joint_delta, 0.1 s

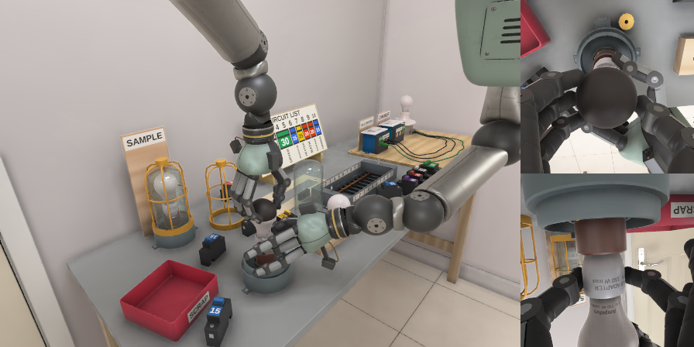R joints -2 -5 -72 78 46 -11 -88, 418 215 102, 85 40 -34, -43 90 -1, 29, tips 0 -27 146, 23 78 145, 0 20 143, -23 84 143. L joints 98 42 -124 120 -62 -9 -123, 418 213 179, 1 0 -100, -30 -96 0, 52, tips 0 34 144, 23 -29 146, 0 -36 146, -23 -26 146. Torso joints 909. Base. Camera 34 656 494, 61 -70 -38, -77 -63 -6

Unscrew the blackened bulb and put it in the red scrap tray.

R491494499492517508499485t500535482i500500500m500461481r500504497 L485503507490499494622486t500467488i500517496m500524495r500511497 T503 B500500500
